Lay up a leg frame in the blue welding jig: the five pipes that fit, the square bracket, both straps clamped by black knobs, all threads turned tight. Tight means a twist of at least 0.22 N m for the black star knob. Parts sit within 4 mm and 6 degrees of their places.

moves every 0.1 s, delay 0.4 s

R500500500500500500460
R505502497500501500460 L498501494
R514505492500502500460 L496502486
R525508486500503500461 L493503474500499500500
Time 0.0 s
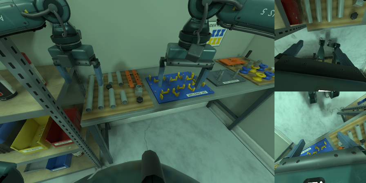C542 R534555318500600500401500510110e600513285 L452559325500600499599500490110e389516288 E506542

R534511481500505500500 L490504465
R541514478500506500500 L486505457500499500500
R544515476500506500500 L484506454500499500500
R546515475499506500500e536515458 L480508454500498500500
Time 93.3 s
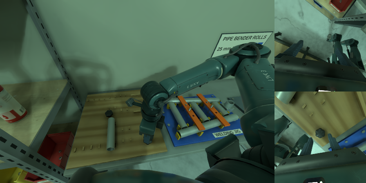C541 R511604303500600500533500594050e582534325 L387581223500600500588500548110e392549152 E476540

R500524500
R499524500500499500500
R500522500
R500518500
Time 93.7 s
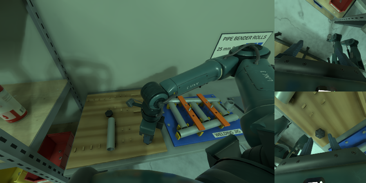C541 R511606304500600500532500595050e582535325 L387581223500600500588500548110e392549152 E476540

R500510500
hold
hold
R500500500500500500480
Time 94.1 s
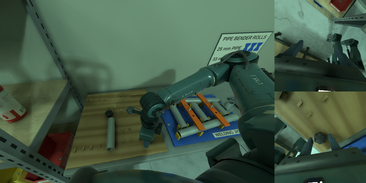C541 R511615304500600499531500595050e580540326 L387581223500600500588500548110e392549152 E476540

hold
hold
hold
R500499500
R500493500
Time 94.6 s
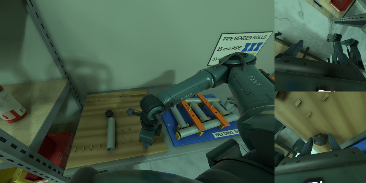C541 R511617304500600499531500595048e580541326 L387581223500600500588500548110e392549152 E476540

R500485500
R500479500
R500477500e503484499
R500479500e502486499 Le501498498
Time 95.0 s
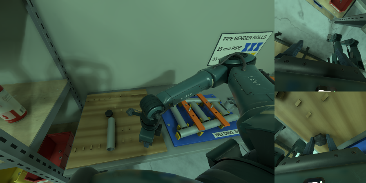C541 R511617304500600499531500595039e580541326 L387581223500600500588500548110e392549152 E476540

R500484500
R500492500
hold
hold
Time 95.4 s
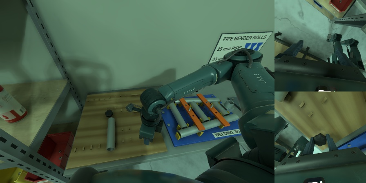C541 R511610303500600499531501595039e581538326 L386582223500600500588500548110e392549152 E476540

hold
hold
hold
hold
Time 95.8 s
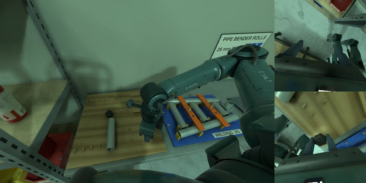C541 R511606304500600499531500595039e581535325 L387582223500600500588500548110e392549152 E476540

R499500500
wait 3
R506491502
R513482506500499500500
R523476511500493500500
R532477515500486500500
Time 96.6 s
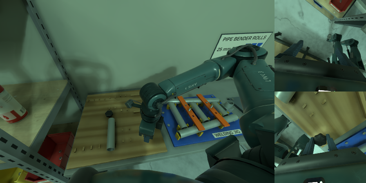C541 R510606304500600499531500595039e581535325 L387582223500600500588500548110e392549152 E476540

R541484519500477500500
R547493521500469500500
R550499522500464500500
R550501523501463500500
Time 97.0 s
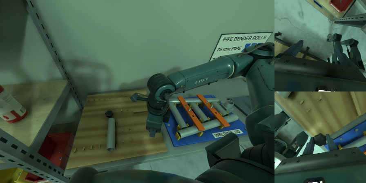C541 R517598307500600499524501597039e589533321 L387582223500600500588500548110e392549152 E476540

R551502524501463500500
R551502524500463499500
R551502524500463499500
R551502524500463500500
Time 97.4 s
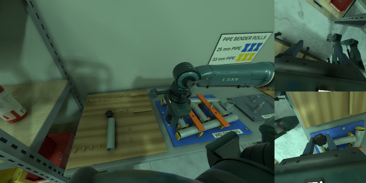C541 R537595316500600499481501598039e609536305 L386582223500600500588500548110e392549152 E476540

R551501524501463500500e511511468
R551501524501463500500
R550502524501463500500
R551502523500464499500
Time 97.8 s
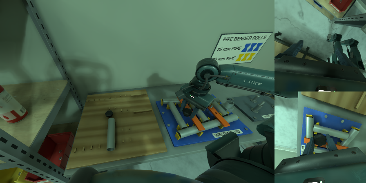C541 R558596325500600499435501576039e621541287 L387582223500600500588500548110e392549152 E476540

R548501522500465499500
R543501521500468500500
R534501517501475500500e500504498
R524501512501482499500
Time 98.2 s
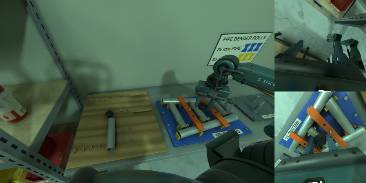C541 R580597335499600500406499533039e625545275 L387582223500600500588500548110e392549152 E476540

R512500506
R503500502500496500500
R499500500500499500500
R499500500
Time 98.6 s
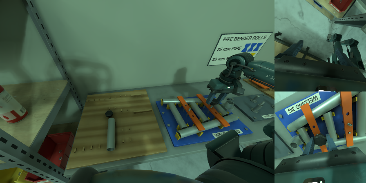C541 R596597343499600500400499494039e625545273 L386582223500600500588500548110e392549152 E476540

R500500500
R500504499
R500508498501500500500
R499510498
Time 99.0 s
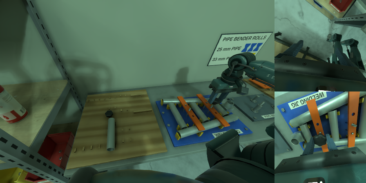C541 R598597344500600500401500488039e625546273 L387582223500600500588500548110e392549152 E476540

R500510499
R500510500
R500510500
R500508499
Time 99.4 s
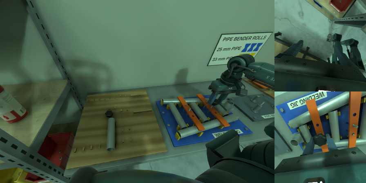C541 R598600343500600501401500488039e625546272 L387582223500600500588500548110e392549152 E476540

hold
hold
R499500499500508500504
R499500499500519501500
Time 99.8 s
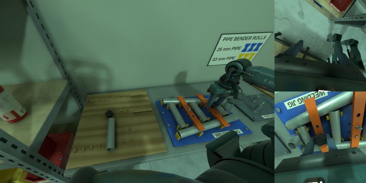C541 R598604343501600501401501488039e625545272 L386582223500600500588500548110e392549152 E476540

R499500499500536501500
R499500499500550501500e500502499
R499500499500557501500
R499500499500559501500
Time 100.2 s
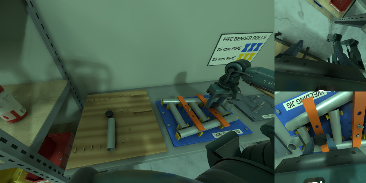C541 R598604343501600501400501495039e625545272 L386582223500600500588500548110e392549152 E476540

R499500499501559501500e500502499
R499500499501559501500
R499500499501559501500
R499500499501559502500e500502498
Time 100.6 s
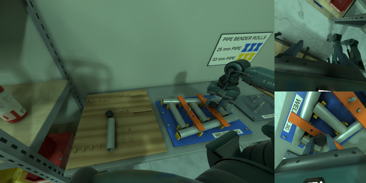C541 R598604343501600501420501560039e625545272 L386582223500600500588500548110e392549152 E476540

R499500499501560501500
R499500499502559501500
R499500499502559501500e500502498
R499500499501559500500
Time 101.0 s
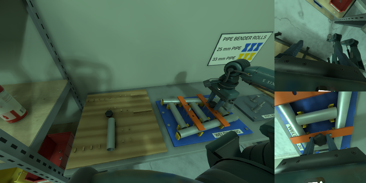C541 R598604343502600500491500600039e625545273 L387581223500600500588500548110e392549152 E476540

R499500499501559500500
R499500499501559500500e500503498
R499500499501559500500
R499500499501560500500
